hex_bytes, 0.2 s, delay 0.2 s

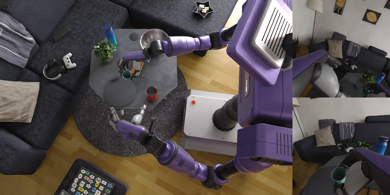R -233 1653 735, -30 79 -53, -88 -2 48, 60, tips 26 38 218, 37 124 220, 7 125 219, -21 118 213, -48 122 191. L -185 1384 384, -7 58 81, 99 -2 10, 168, tips 26 18 216, 37 -182 218, 7 -183 219, -22 -184 213, -49 -181 180. Camera 2266, -5 95 31, 100 5 0

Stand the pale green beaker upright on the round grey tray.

79E80992180584080FBAE800800800800800800800800800800800800800800800800800800800800800000800800800800800800800800800800800800800800800
